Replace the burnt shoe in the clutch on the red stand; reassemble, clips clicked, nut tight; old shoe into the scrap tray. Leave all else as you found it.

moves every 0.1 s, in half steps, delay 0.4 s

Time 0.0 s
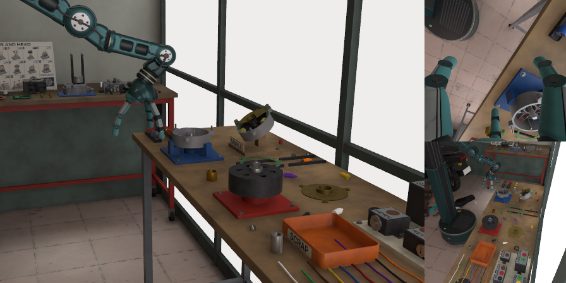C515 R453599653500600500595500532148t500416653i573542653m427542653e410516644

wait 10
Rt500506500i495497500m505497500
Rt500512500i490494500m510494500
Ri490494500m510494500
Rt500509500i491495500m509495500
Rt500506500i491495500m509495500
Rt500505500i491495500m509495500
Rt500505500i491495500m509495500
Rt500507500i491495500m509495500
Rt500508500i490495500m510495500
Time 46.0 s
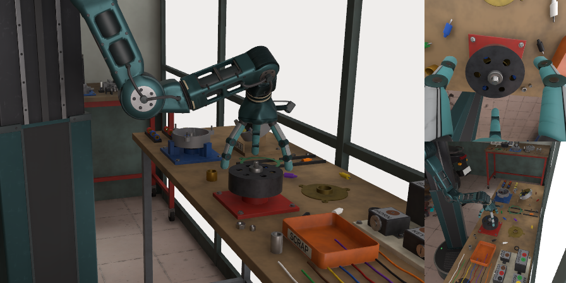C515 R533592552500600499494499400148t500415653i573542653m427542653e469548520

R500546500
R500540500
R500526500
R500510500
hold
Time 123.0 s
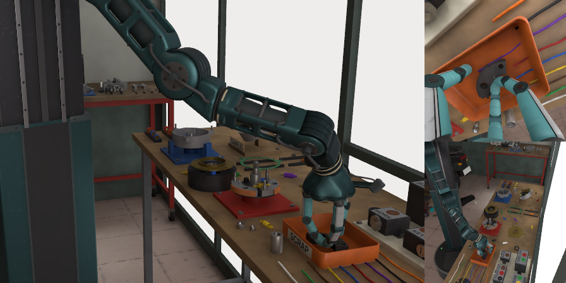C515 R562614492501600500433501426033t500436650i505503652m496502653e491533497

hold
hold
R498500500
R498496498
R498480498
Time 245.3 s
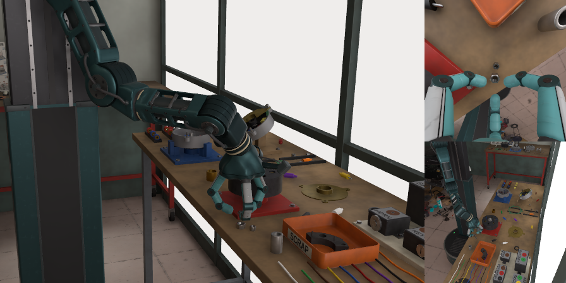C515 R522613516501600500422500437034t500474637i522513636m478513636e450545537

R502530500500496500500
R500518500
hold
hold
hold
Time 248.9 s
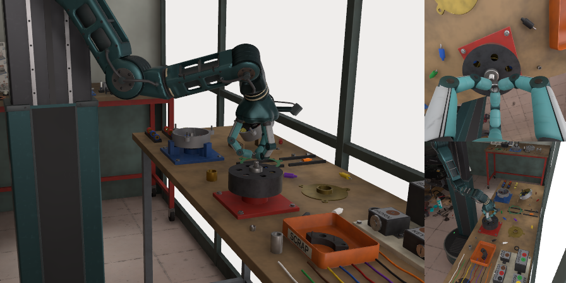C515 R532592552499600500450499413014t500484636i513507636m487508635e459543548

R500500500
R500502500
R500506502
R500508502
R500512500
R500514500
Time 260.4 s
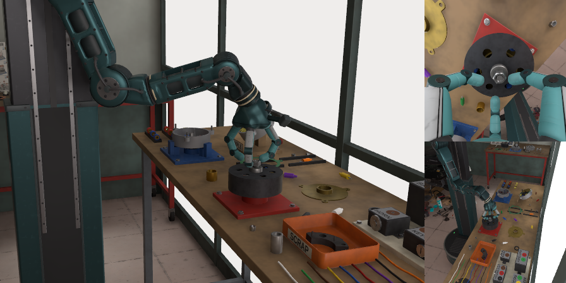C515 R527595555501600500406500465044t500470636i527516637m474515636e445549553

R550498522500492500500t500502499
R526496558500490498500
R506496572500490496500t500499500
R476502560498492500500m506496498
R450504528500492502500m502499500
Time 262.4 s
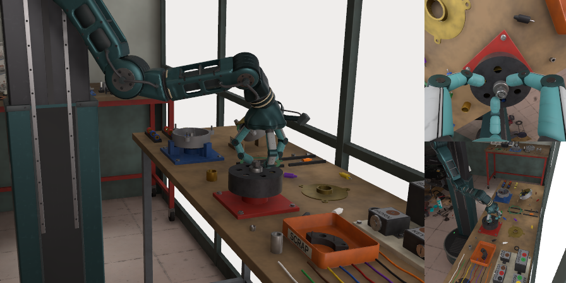C515 R536595557500600500424500435044t500470636i526515637m473516637e456545552

R518498448500490500500
R554502466498490500500t500501500
R576502480496492500500i501500500
R566504510500492502500t500506499
R534500540502492500500t500502500
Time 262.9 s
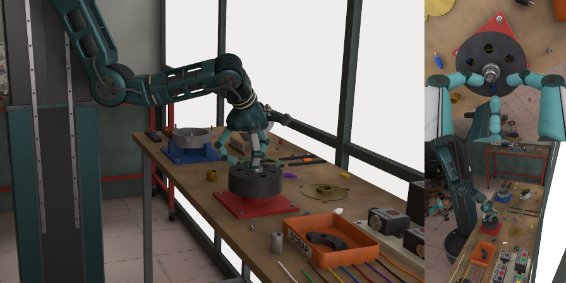C515 R526595550500600502431501428045t500467637i526515637m474515636e451547549

R498496564500492498500
R474496570500490496500t500499500
R454498548498490498500m506497498
R446504506500490502500m502499500
R448504464502492502500
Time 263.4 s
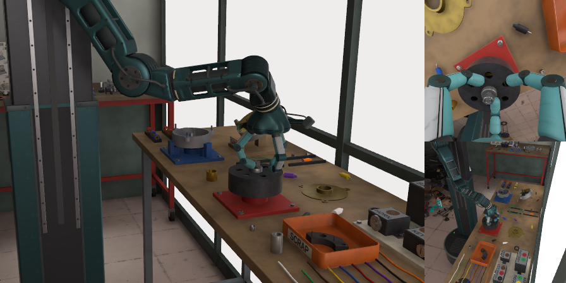C515 R538596550499600501437500422047t500471637i526515637m469518638e462541549

R456506438502492504500i494497498m499500500
R488500434502492500500i493496498
R528496452500490500500i497498499
R560500478498490500500i499500500
R578502496496494498500t500504499
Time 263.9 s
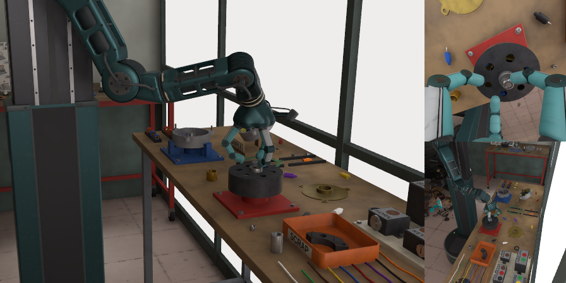C515 R528596554500600500445500417046t500470637i530517637m474515637e452546549

R562504524500494502500t500506498
R524500548500492500500t500502499
R486494562500490498500t500500499
R458496562500490498500t500499500m506496499
R444500534500490500500m507496498
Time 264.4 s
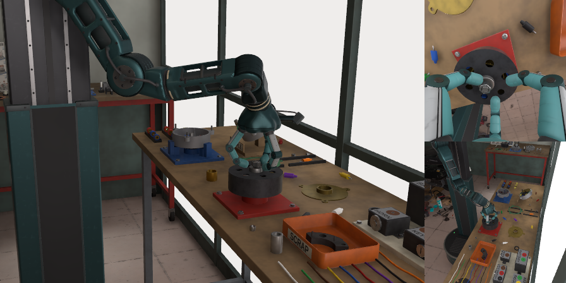C515 R537596548500600500452500412044t500469637i526515636m474515636e465539546

R446504492500490500500m502499500
R456504452500490502500
R468506430500492504500
R500500434502492500500i494496497
R538498458500492500500i498499499
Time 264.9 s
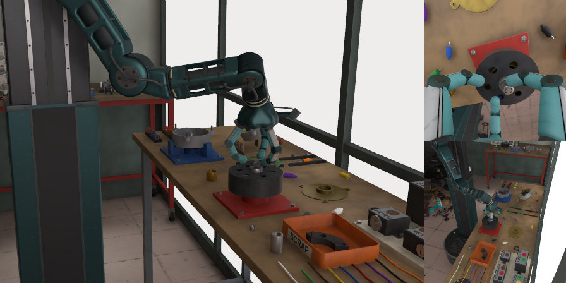C515 R531595559502600500462501407046t500470636i530517638m474515636e458544550

R564500490500492500500
R578500512498492498500
R554504538500492502500t500506499
R514502552500492500500t500502500
R472496558500490498500t500501500
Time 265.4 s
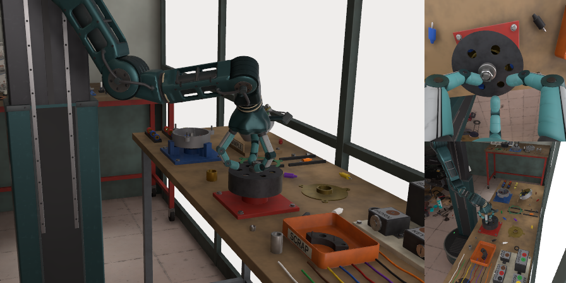C515 R532595548501600500470501405046t500465638i526515636m474515637e464540545

R454498544t500499500
R470500498m506496498
R488502466500500500500m502499499
R500502468
hold
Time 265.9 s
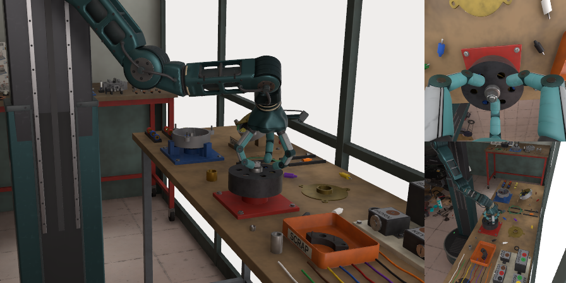C515 R536596556500600501478501402045t500471636i526515636m471517638e465539549

hold
hold
hold
hold
R502502502
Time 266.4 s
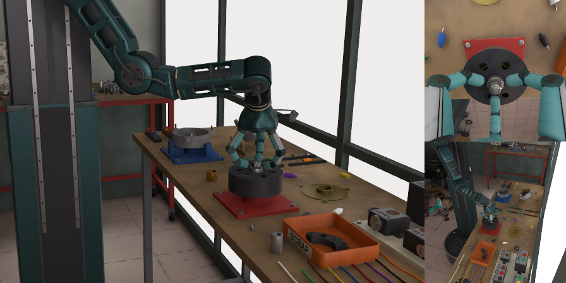C515 R533596552500600501478501402043t500470636i526515636m474515636e464540547

hold
hold
hold
hold
R520498482498500500500
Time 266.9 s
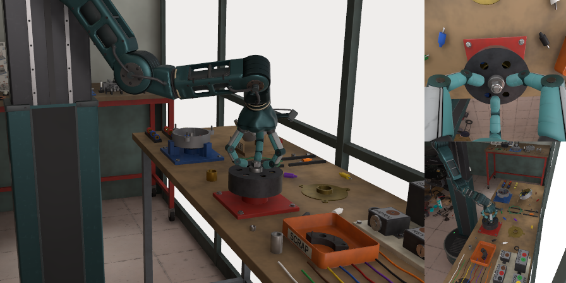C515 R533596553500600500478500402043t500470636i526515636m474515636e464540547

R538498468
R538496494500498500500
R518500536
R488500558500496500500
R460500560500496500500
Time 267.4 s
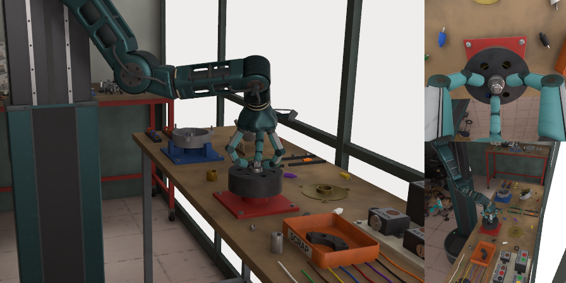C515 R535596551500600499478500402043t500470636i526515636m474515636e468537545

R444500532500496498500m506496498
R440500496
R456502458500498500500m501500500
R472504434498498504500i498499499
R498506432500498504500i494496498
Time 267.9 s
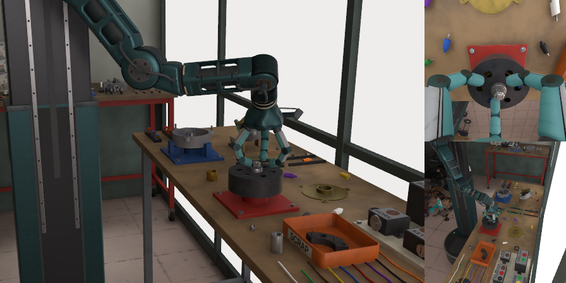C515 R534596558500600499481499402044t500470636i526515636m473516637e463540550

R532500448502498500500
R556498484500496500500
R570498512
R562502536498498500500t500506498
R528504552
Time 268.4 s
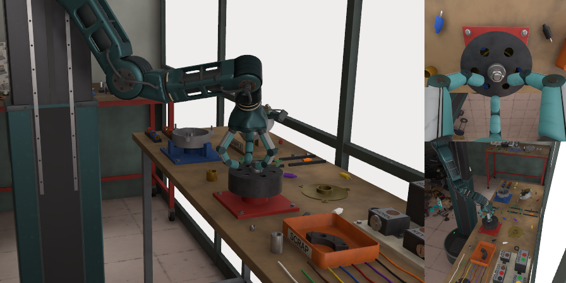C515 R528596548500600500484500401044t500469637i527515637m474515636e463540545

R484500554500496500500t500501500
R450498554502496498500
R436498534500496498500m507496498
R442500498
R462504458500498500500m501499500
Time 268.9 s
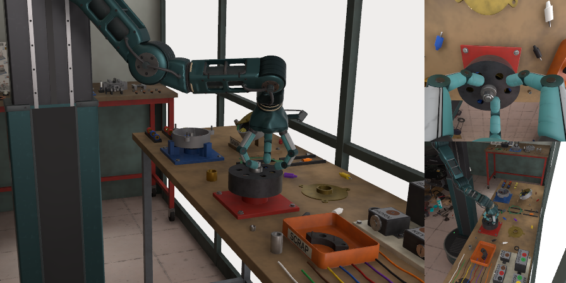C515 R540596552500600499487499401048t500470636i526515636m468518638e470535547

R480506430500498504500i498499499
R498508420500500506500
R530500444i495497498
R554496484500498500500i499499500
R570498518496498496500
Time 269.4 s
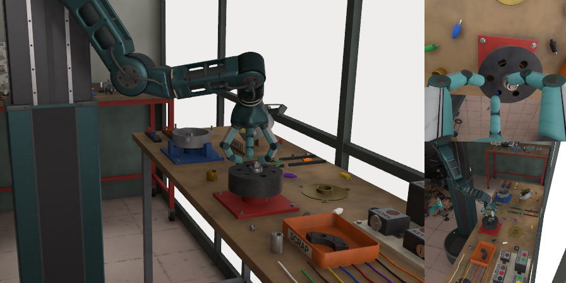C515 R528596553501600499492499400046t500470637i530517638m474515637e461542547

R566500542496498498500
R526506556500498502500t500504498
R482500552502496500500t500501500
R444498550
R432498530500498498500t500499500m507496497
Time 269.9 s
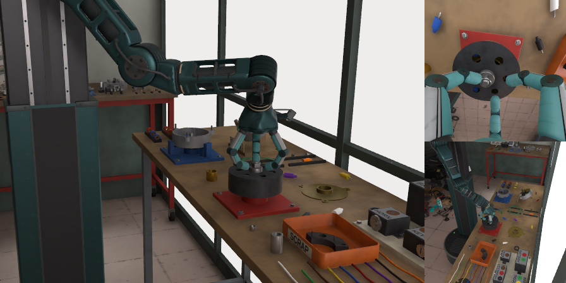C515 R537596549501600499494499400044t500469637i526515637m474515637e473533545

R440500496498498498500
R468504456500496500500m501499500
R488508428
R508508420500500506500i495497497
R534498446i495497497
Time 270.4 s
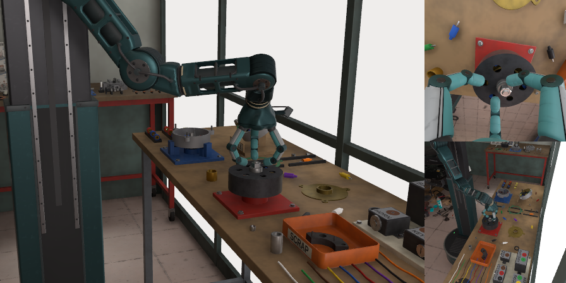C515 R529595558501600499498499400044t500470637i527515637m474515636e463541549

R552496488500498500500i499499499
R566496524498498496500
R556500548498498498500t500508498
R522504558500496500500t500505499i501500501
R478502548t500501500m499500500
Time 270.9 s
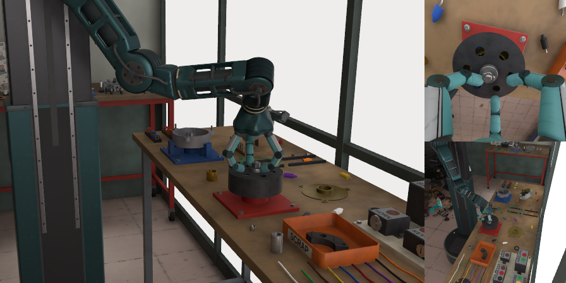C515 R530596546499600501502501400047t500464638i526515636m474515637e469535544

R442500546502496500500
R420502534m506497498
R436498500498498500500m504498498
R466502460500498500500m501499499
R492506434
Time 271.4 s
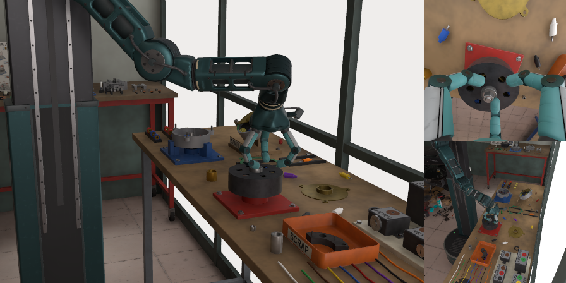C515 R535596555500600501506501400045t500471637i526515636m471517637e470536548

R514506448500502504500i493496497
R530502490i493496497
R528496516i498499499
R514498518
R506500512
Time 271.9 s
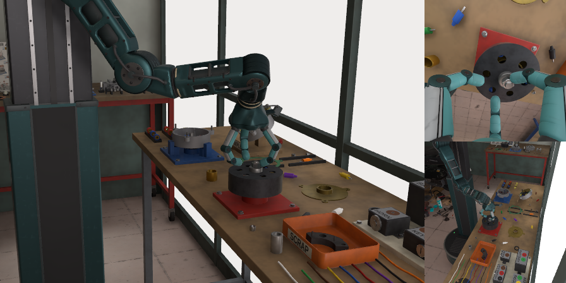C515 R529597550500600500508500400044t500470637i528516637m474515636e465539546

hold
hold
hold
R496500496
R498500498
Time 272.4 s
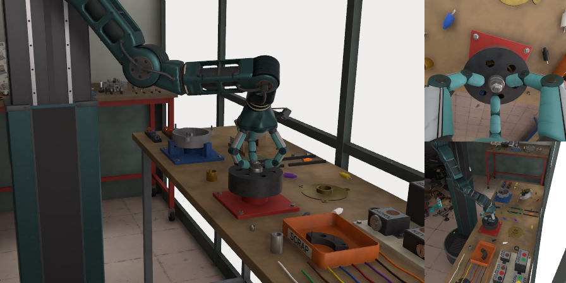C515 R533596553500600500508500400043t500470637i525515636m474515636e469536546

R498500496
hold
hold
hold
hold
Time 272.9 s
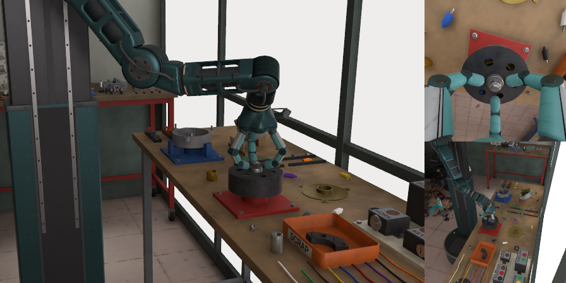C515 R532596552500600500508500400043t500470637i525515636m474515636e468536546

hold
hold
hold
hold
hold
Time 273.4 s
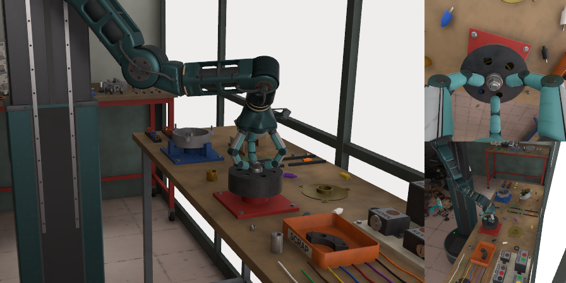C515 R532596551500600500508500400043t500470637i525515636m474515636e468536546

hold
R502500502
R502500504
R502500504
hold
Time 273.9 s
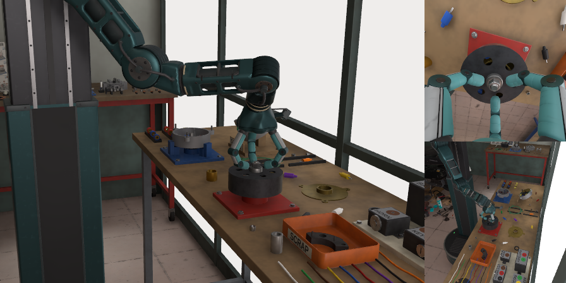C515 R532596551500600500508500400043t500470637i525515636m474515636e468536546

hold
Rt500501500i500500501
R500500500500508500500t500506500i496498501m504498501
R500498502500514500500
R500500502500516500500i496497500m504498500
R500498502500514500500t500503500i496497500m505497500
R498500500500510500500t500499500i499499500m501499500
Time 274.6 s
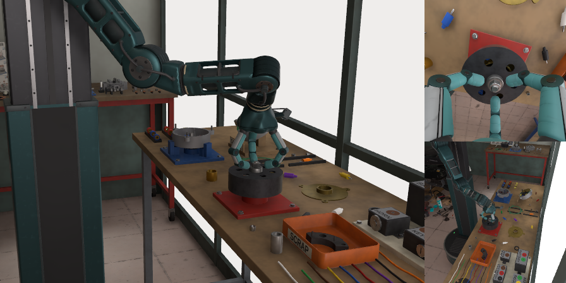C515 R533596552500600500508500400042t500470637i526515636m474515636e468536546

Rt500504497i492495495m508495495
Rt500501500i499499500m501499500
Rt500503498i495497497m505497497
Rt500500501i501500502m499500502
Rt500504501i497498502m503498502
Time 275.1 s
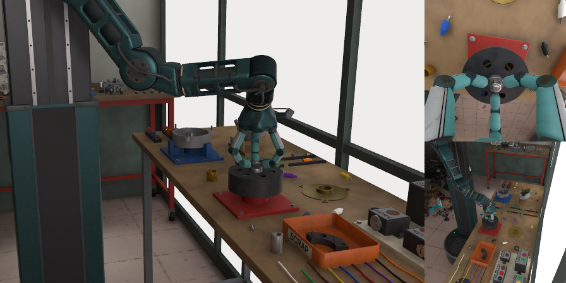C515 R532596552500600500496500400030t500476637i520512637m480512637e467538547

Ri498499502m502499502
Rt500504501i496498501m504498501
Rt500505500i500500499m505497500
Rm501500500
Rt500508494i488493491m511494491
Rt500514488i479488482m519489481
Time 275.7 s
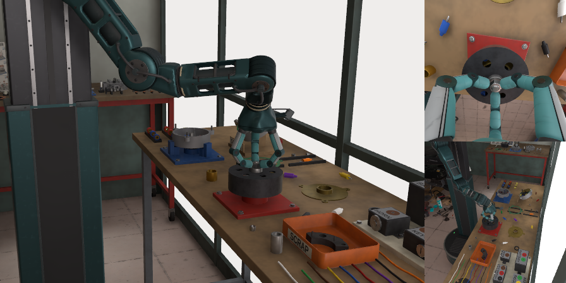C515 R533596552500600500496500400019t500481637i515509637m485509637e467538546

Rt500515487i477487480m522488479
Rt500516487i475486478m524486477
Rt500518485i473485475m526485473
R500500500500506500500t500520482i471484471m528484469
R500500500500512500500
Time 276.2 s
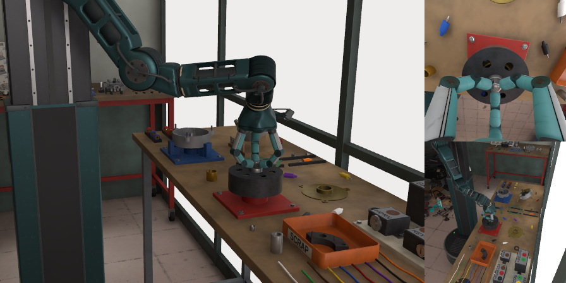C515 R533596552500600500496500400016t500484636i515509636m486508636e467538547

R500500500500520500500t500519483i473484473m527485471
R500500500500526500500t500516487i476487479m524487477
R500500500500532500500t500514489i478488482m522488480
R498500500500534500500i479488482m522488480
R498500500500536500500m522488480
R500500500500536500500m521489480
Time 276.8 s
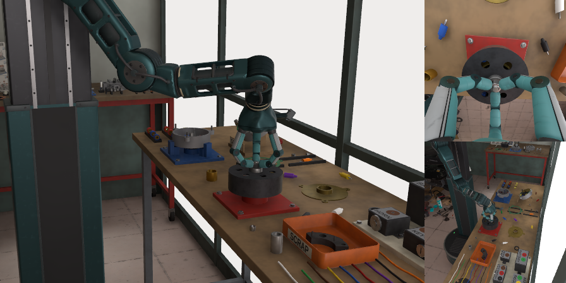C515 R533596552500600500486500401015t500485636i514508636m486508636e464539547

R500500500500538500500t500516487i477487479m523487477
R500500500500538500500t500518485i475486476m526486473
R500500500500538500500t500520482i473485472m527485469
R500500500500536500500m527485469
R500500500500528500500m528485470
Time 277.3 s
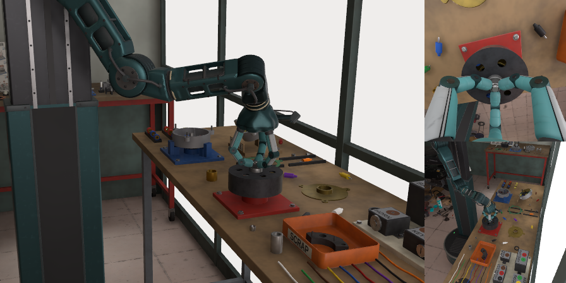C515 R533596552500600499457499410014t500485636i513508636m487507636e459543548

R500500500500520500500t500520483m528485470
R500500500500514500500
R500500500500514500500
R500500500500514500500
R500500500500514500500
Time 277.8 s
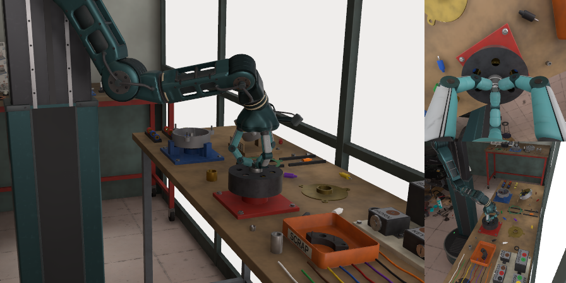C515 R533596552500600500433499426014t500485636i513508636m487508636e456545550

R500500500500514500500
R500500500500514500500
R500500500500514500500i473485473m528485469
R500500500500514500500
R500500500500514500500
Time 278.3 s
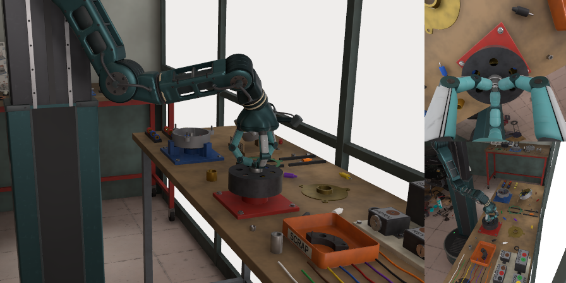C515 R533596552500600500425500434014t500485636i513508636m487508636e454545550

R500500500500516500500
R500500500500524500500
R500500500500532500500
R500500500500528500500
R500500500500520500500
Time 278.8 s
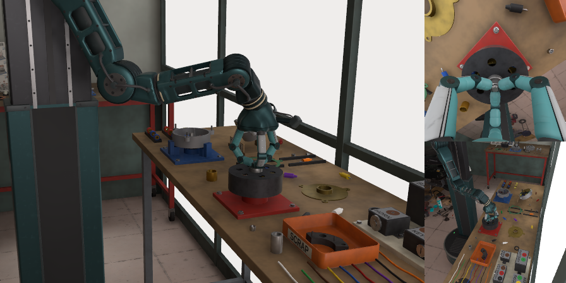C515 R533596552500600499419500442014t500485636i513508636m487508636e453546551

R500500500500498500500
hold
hold
Ri472485473m528485469
Ri472485473m528485469
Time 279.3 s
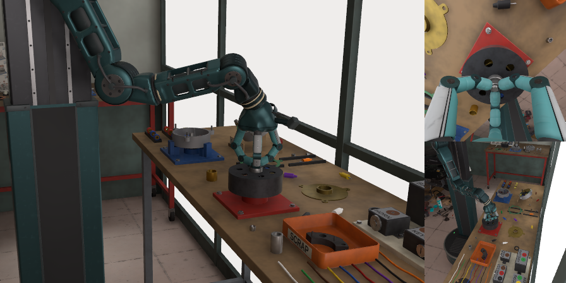C515 R533596552500600499409499458014t500485636i513508636m487508636e452547552

Rt500518484i474486475m527486471
Rt500515487i477488480m524488476
R500500500500506500500t500514489i479490483m522489479
R500500500500512500500i479490483m522489479
R500500500500518500500t500515487i477489480m524488476
R500500500502522500500t500517485i475487477m526487473
R500500500502522500500t500519483i473486473m528486469
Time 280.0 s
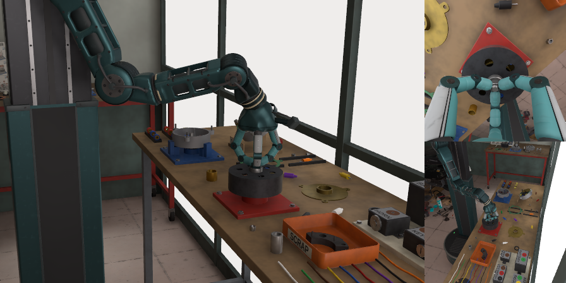C515 R533596552500600499410499456014t500485636i513508636m487507636e452547552

R500500500500522500500t500520483i472486473m528486469
R500500500500516500500i472486473m528486469
R500500500500510498500i472486473m528486469
Ri472486472m528486468
Ri472486473m528486469
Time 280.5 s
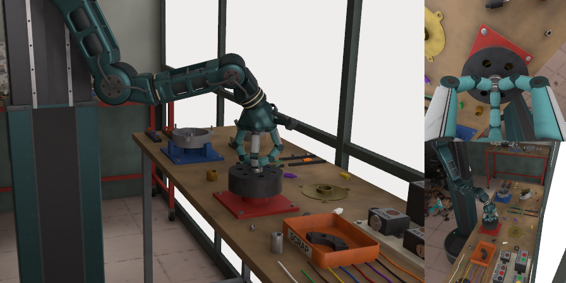C515 R533596552499600499404499471014t500485636i513508636m487507636e451547553

Ri472486473m528486468
Ri472486473m528486468
Ri472486473m528486468
Rt500519484i473486475m527486470
Rt500510493i485493490m516492488
Rt500499500i499500500m501500500
Ri501500500m499500500
R500500500500502502500t500498500i501501500m498501500
Rt500498500i502501500
Rt500497500i503502500m497502500
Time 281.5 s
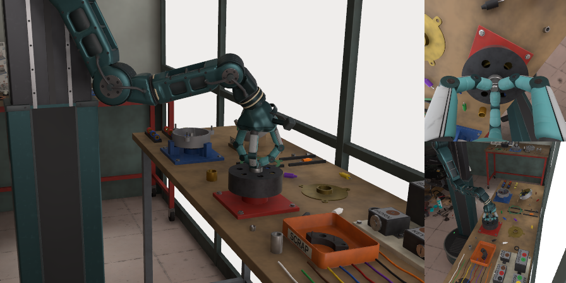C515 R533596552500600500404500473014t500484636i513508636m487508637e450547553

Rt500495500i505503500m495503500
Ri504502500m496502500
hold
hold
hold
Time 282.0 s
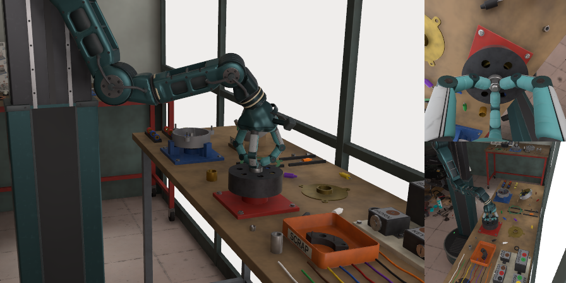C515 R533596552499600499403499474022t500480636i517510636m483510637e451547553

hold
R500500500500490498500
R500498500502476498500
R500500498502460500500
R500500498500446500500
R500502500500438500500
R500500500500436500500
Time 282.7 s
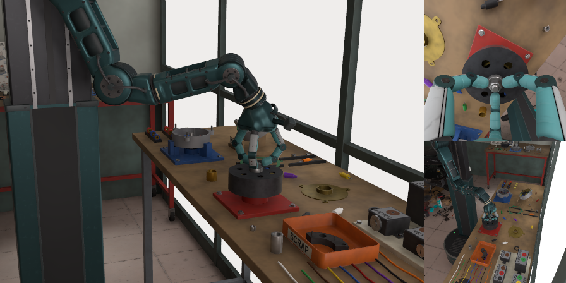C515 R533596552500600500405500470027t500478636i519511636m481511637e451547553

R500500500500436500500
R500500500500436500500
R500500498502436500500
R500500498502438500500
R500500500500438500500
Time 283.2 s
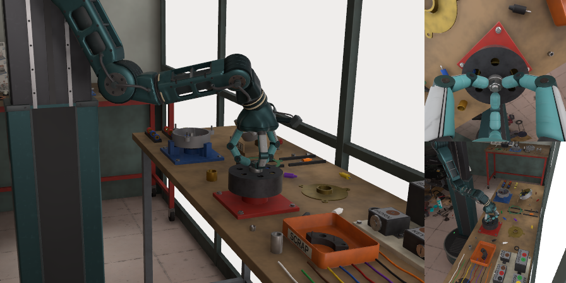C515 R533596552500600500431500428027t500478636i519511636m481511637e456545549

R500500500500438500500
R500500500500444502500
R500500500500456502500
R500498500500472500500
R500500500
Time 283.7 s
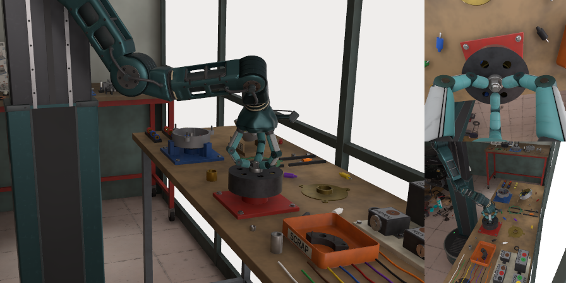C515 R532596552500600500485500401027t500478636i519511636m481511637e465539547

hold
R500500500
Rt500501501m501500500
Rt500506501i496498500m505497500
hold
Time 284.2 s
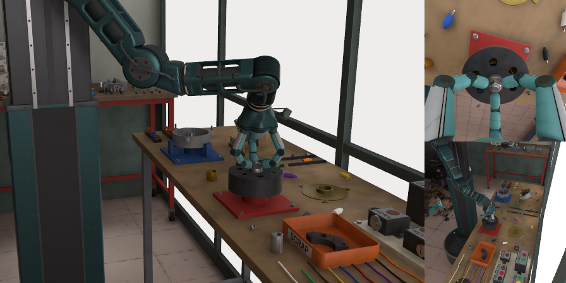C515 R533596552500600500507500400027t500478636i519511636m481511637e469536546

Rt500505500i496498500
Rt500501500i496497500m505497500
Rt500499499i496497500m500500499
Rt500505496i493496495m508495494
Rt500514490i483490485m518490484
